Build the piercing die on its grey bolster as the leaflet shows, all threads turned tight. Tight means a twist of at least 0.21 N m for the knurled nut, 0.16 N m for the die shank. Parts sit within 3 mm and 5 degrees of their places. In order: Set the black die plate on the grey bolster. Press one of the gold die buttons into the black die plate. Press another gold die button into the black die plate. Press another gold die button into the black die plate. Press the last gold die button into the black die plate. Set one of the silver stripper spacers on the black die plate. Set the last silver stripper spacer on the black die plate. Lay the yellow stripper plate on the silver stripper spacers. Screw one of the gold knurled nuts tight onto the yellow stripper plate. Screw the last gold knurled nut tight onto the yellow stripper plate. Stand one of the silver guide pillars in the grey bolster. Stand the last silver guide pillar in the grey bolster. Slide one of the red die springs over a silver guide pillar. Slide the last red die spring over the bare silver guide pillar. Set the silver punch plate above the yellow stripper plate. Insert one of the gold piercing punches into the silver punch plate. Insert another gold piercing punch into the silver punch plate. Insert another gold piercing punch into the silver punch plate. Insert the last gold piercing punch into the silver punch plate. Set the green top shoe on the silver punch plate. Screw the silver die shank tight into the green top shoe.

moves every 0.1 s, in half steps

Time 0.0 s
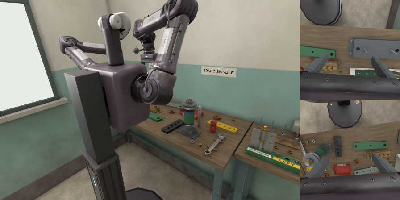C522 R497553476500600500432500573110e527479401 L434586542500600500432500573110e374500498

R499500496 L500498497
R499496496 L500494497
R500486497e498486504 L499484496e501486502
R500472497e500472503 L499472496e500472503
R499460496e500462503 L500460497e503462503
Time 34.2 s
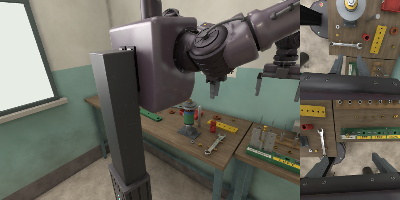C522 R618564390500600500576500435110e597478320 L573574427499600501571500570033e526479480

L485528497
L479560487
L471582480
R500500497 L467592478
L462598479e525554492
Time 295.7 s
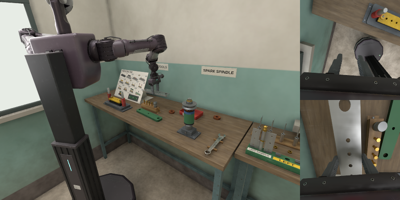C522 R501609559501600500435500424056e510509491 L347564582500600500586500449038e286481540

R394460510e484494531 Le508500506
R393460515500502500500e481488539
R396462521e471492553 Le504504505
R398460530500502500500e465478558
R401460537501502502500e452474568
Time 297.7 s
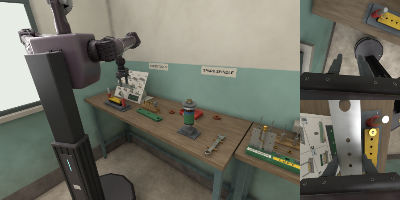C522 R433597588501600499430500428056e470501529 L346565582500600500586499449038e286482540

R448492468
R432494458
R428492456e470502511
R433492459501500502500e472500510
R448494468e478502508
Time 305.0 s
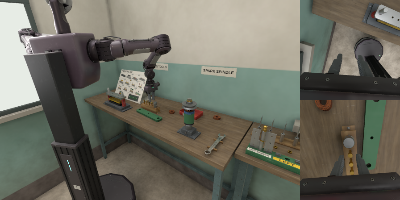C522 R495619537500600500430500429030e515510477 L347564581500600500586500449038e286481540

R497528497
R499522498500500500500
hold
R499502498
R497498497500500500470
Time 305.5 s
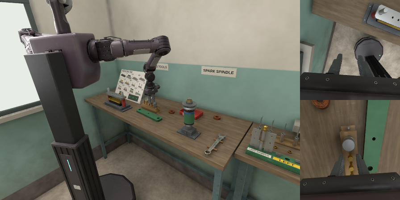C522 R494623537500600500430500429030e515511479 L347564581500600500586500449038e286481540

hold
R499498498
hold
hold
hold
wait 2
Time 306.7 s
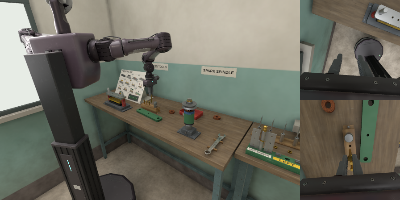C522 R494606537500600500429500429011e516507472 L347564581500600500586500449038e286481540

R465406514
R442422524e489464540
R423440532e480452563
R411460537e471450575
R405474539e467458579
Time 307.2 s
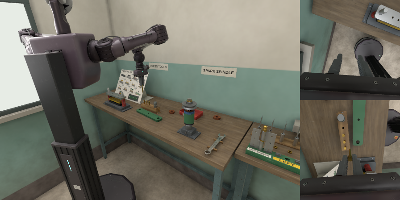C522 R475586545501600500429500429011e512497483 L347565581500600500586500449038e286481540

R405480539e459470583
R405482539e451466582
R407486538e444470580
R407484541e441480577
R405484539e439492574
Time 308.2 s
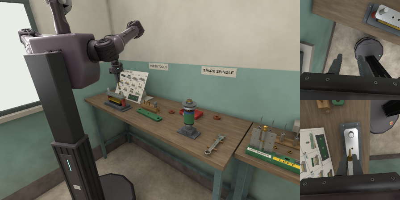C522 R424583567501600499430500429011e478485521 L346565581500600500586499449038e286481540

R465556514
R490550503
R502530496
hold
R502498496
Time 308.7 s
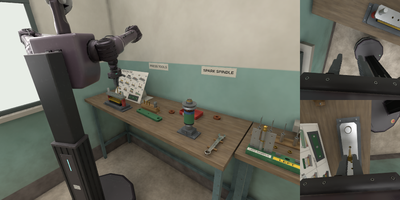C522 R421592569500600500429500429011e473492525 L347564581500600500586500449038e286481540

hold
hold
hold
R505498496
hold
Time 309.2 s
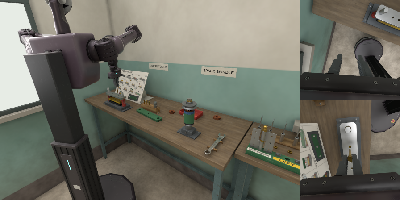C522 R421592569500600500429500429011e474491525 L346565582501600500586499449038e286481540

hold
hold
hold
R502504496
R503508495
R503510495
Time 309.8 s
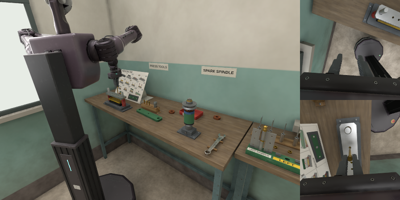C522 R421593568500600500430500429011e474492525 L346565581501600500586499449038e286481540

R502510496
R500510497
R500510497
R502510499
R503514497
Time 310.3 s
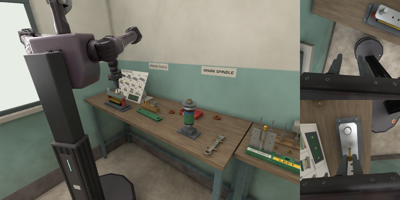C522 R421596568500600500429500429011e473494526 L346565581500600500586499449038e286481540

R502530496
R502548496
R500554497e485530513
R500552497e482528512
R500538497
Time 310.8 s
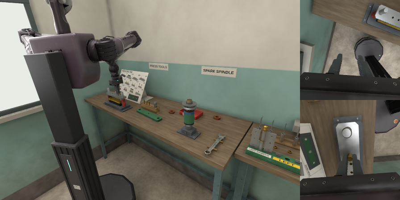C522 R421608568500600500430500429011e471500528 L346564582500600500586499449038e286481540

R502522496
R502508496
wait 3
R503502497500500500512
hold
hold
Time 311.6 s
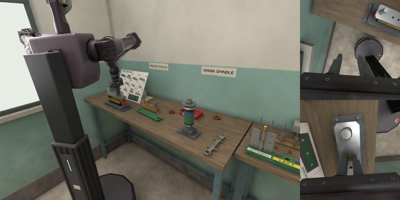C522 R421611568500600500430500429011e471502529 L346565581501600500586499449038e286481540

hold
hold
R500498497
R502482499
R504458499
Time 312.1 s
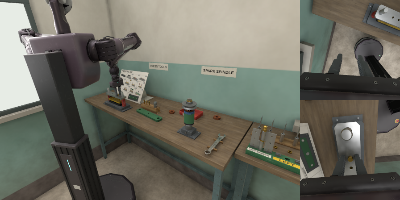C522 R422611568500600500429500429023e471502528 L346565582500600500586499449038e286481540

R527452501
R563468508
R588488513500500500507e538486477
R598502512e538494477
R599506507e541500474
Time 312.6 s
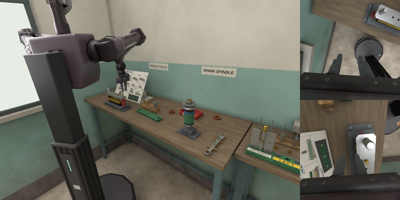C522 R438604572500600500430500429023e481497522 L346564581500600500586499449038e286481540

R597510495
R594510479e554516461
R590508465
R585510449
R579508438e557520440
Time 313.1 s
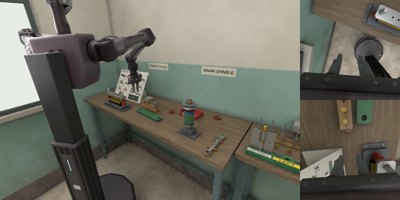C522 R464607566500600500429500429030e496498510 L346564581501600500586499449038e286482540

R570514434
R564526437e546528439
R547534453e530534457
R524542475
R506534492
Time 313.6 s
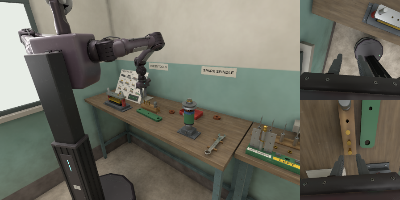C522 R479615552500600500430500429030e508506496 L347564581500600500586500449038e286482540

hold
R499502498
hold
hold
hold
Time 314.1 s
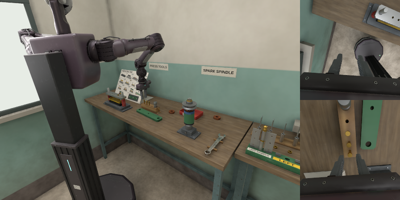C522 R479617552500600500430500429030e507507496 L346564581500600500586500449038e286482540

hold
R498498501
hold
hold
R499498496
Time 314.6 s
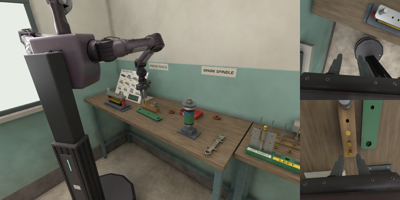C522 R479617553500600500429500429030e507507497 L346564581500600500586500449038e286482540

hold
R500500497
R499514498
R499526498
R500528497e496528508
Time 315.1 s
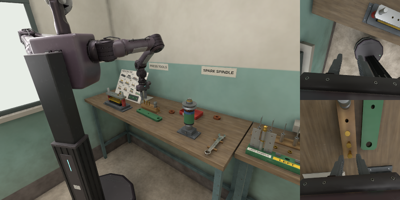C522 R478620553500600500429500429030e507508498 L346564581500600500586500449038e286482540

R500522497e498530504
R500512497e497512505
Re497504505
hold
R499498496500500500470
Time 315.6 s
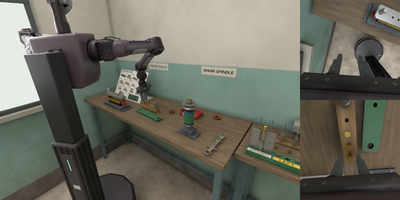C522 R478623553500600500429500429030e507512497 L346565581500600500586500449038e286481540

R500498497
hold
hold
hold
hold
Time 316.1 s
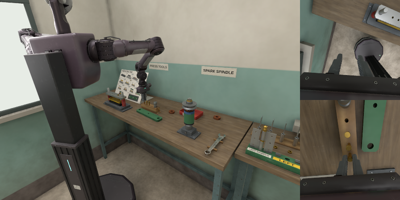C522 R479623552500600500429500429012e507512497 L346564581500600500586500449038e286481540

hold
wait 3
R499470498
R499438498
R494414499
R486408501
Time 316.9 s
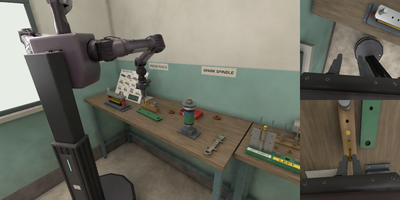C522 R478614553500600500430500429011e509507494 L347565581500600500586500449038e286481540

R456424513e485466523
R427446524
R410462530
R406468531
R406472531e450488565
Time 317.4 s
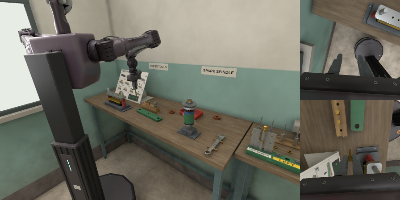C522 R462598558500600500429500429011e502502504 L346564581500600500586500449038e286481540

R406470531e441472564
R406470531e434472562
R408470529e429468556
R408470529e425470551
R409472531e423480548
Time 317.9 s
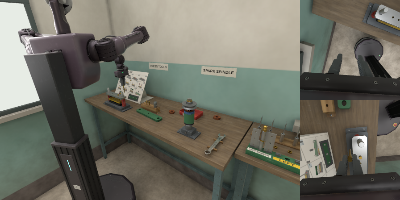C522 R433589568500600500429500429011e484493520 L346565581500600500586500449038e286481540

R410480530e425494544
R418492526e428504538
R447516515e448516528
R478534505e474522516
R499526498
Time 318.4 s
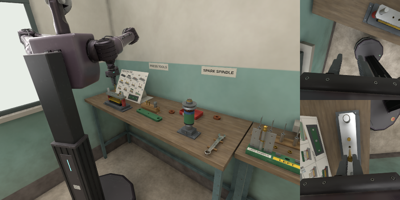C522 R415591574501600500429500429011e468495528 L346565582501600500586499449038e286481540

R504508499
hold
hold
R499498496
hold
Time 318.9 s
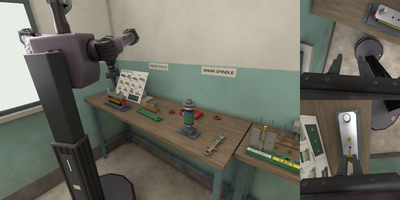C522 R416592574500600500429500429011e468496529 L346565581500600500586499449038e286481540

R502500496
R505504496
R503508495
R502510496
R500510497
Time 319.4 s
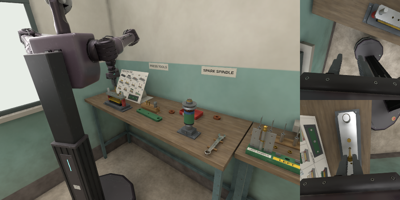C522 R416594574500600500429500429011e468497529 L346564581500600500586499449038e286481540

R500510497
R502510496
R502510496
R503520497
R503540497
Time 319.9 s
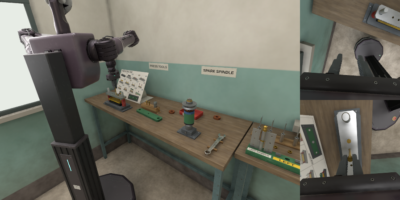C522 R416598574500600500429500429011e468499529 L346565581501600500586499449038e286481540

R500552497
R500556497
R500546497
R502530496
R502514496501500502500
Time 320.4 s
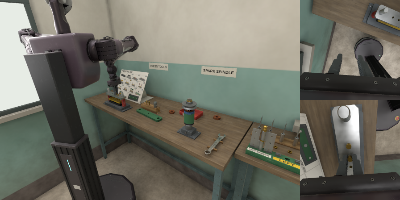C522 R416611574500600500430500429011e466507531 L346565582500600500586499449038e286481540

hold
hold
hold
R500500497498500501512
hold
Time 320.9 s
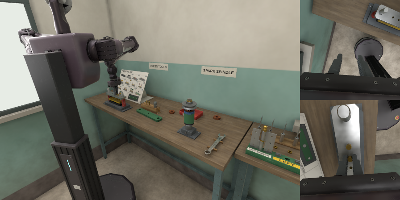C522 R416611574499600500429499429011e466507531 L346565581501600500586499449038e286481540

hold
hold
R503494497
R507468496e503478497
R519446495e512464493
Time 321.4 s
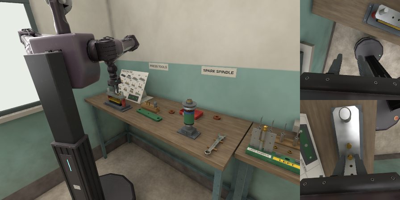C522 R416609574499600500430499429023e467505530 L346565582500600500586499449038e286481540

R555456494e539468481
R589480492500500500507
R606498490
R610506489
R608508484
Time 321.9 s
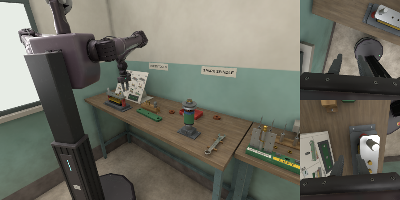C522 R442604572499600500430499429030e483500522 L347564581500600500586499449038e286481540

R605506476e554492458
R600506464e553492454
R598506456e555496447
R594508444
R587508436e558512429
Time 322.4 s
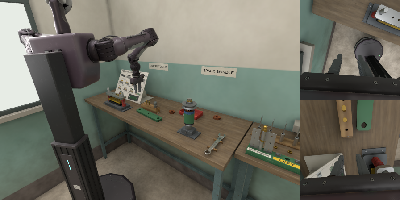C522 R468606561499600500430499429030e499499507 L346565581501600500586499449038e286481540

R582508430e556518423
R577508427e549520421
R573516425e544526418
R565526431e533532426
R543536454e518530456
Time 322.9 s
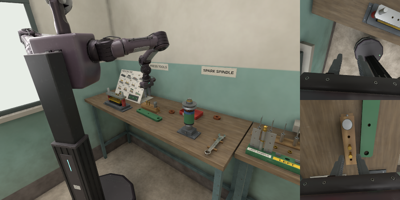C522 R489612543499600500430499429030e513505484 L347564581500600500586500449038e286481540

R518544480e503528495
R505528496
hold
R497498500
hold
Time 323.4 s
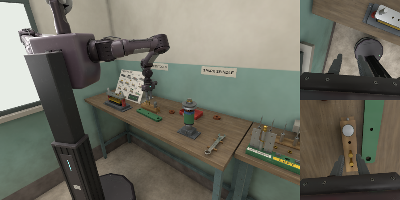C522 R490617542499600500430499429030e514509482 L346565582500600500586499449038e286481540

hold
hold
R497514500
R496528501502500499500
R496530498
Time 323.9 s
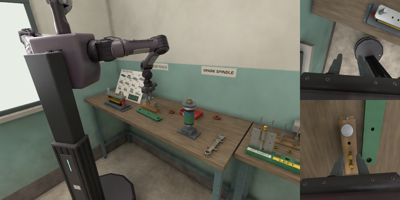C522 R489621542500600500430500429030e513510484 L347564581500600500586500449038e286481540

R499522498
R499512498
hold
hold
R499498498500500500470
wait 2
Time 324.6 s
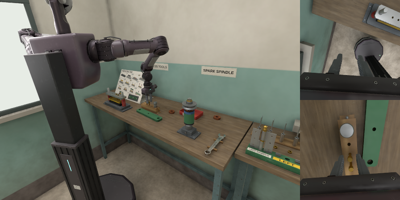C522 R489623542500600500430500429030e513512485 L346564581500600500586500449038e286481540

hold
hold
hold
hold
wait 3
R499468498
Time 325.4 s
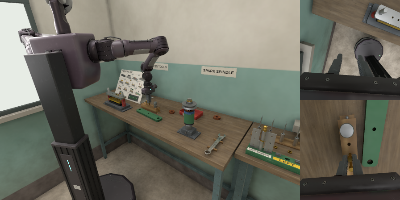C522 R489623542500600500430500429011e513512485 L347564581500600500586500449038e286481540

R499438498
R496414498
R490404500e501468489
R469408513e496464508
R446422526e488470533
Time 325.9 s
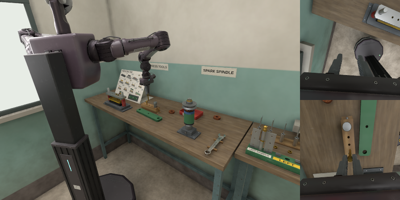C522 R486602543500600501430500429011e514504480 L347564581500600500586500449038e286481540

R425448535e477478560
R412472541e470482574
R406482543e461482581
R406484543e451478585
R408484542e444478583
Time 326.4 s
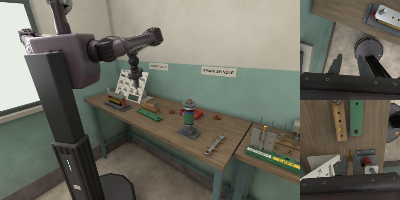C522 R463593555500600500430500429011e505498499 L346564582500600500586500449038e286481540

R408484542e441486577
R408484542e435488572
R408484542e428478567
R408482542e421476562
R409482544
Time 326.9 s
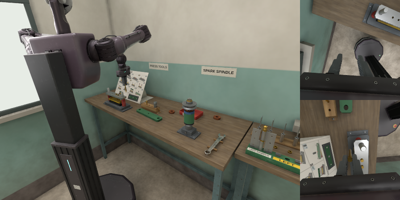C522 R437589567500600500430500429011e486492518 L346565581500600500586500449038e286481540

R409484541
R409486541
R414494540
R420504538
R448524522
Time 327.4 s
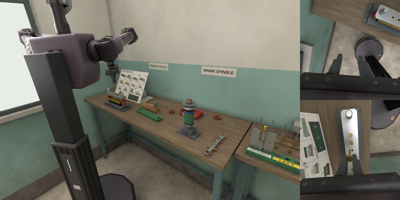C522 R413587578500600500430500429011e464494530 L346565581500600500586499449038e286481540

R481536508e469516513
R500526500e487510506
Re494504502
hold
R502498496
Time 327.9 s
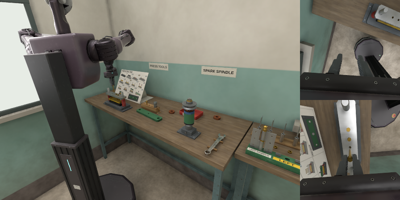C522 R410592580500600500430500429011e461496531 L347564581500600500586500449038e286481540

hold
hold
hold
R503500495
hold
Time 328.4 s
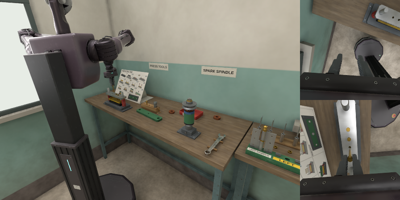C522 R410592580500600500430500429011e461496531 L346565581501600500586499449038e286481540

hold
hold
hold
R503500497
R503504497
R503508497
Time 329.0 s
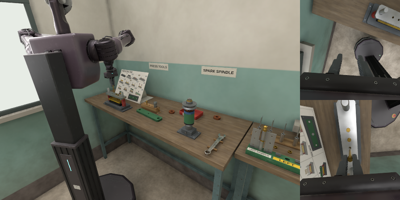C522 R410593580500600500430500429011e461497531 L346565581501600500586499449038e286481540

R502510496
R502510496
R502510496
R502510496
R500512497
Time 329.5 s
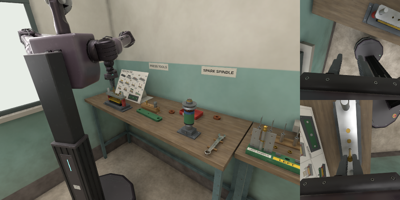C522 R410597579500600500430500429011e461499532 L346565581500600500586499449038e286481540

R502530499
R502548496
R502556496
R502552499
R500538497
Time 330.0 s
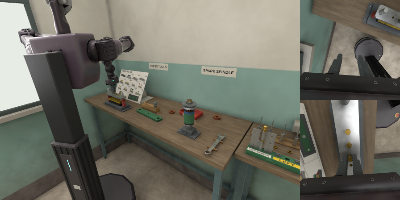C522 R410610580500600500430500429011e459506533 L346565582500600500586499449038e286481540

R502522496
R502508496
hold
hold
R502500496500500500512
hold
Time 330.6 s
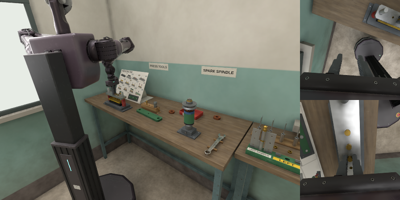C522 R410612579500600500430500429011e458508533 L346565581501600500586499449038e286481540

hold
hold
hold
hold
R503482497
R509454498
